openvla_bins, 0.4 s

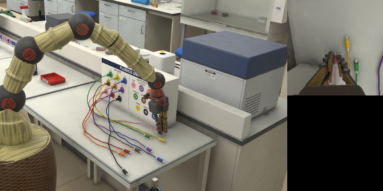R 88 168 1781, 11 85 52, -70 44 -57, 13. Base. Camera 889, 4 -92 -39

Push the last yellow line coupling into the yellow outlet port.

122 139 127 128 134 129 48 128 128 128
